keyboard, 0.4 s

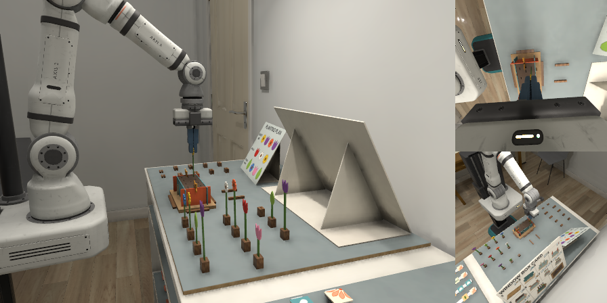R -108 204 1001, -2 100 -1, 95 2 30, 1. Camera 359, 0 21 98, 100 1 0

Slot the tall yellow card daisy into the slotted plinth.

> f6 z11
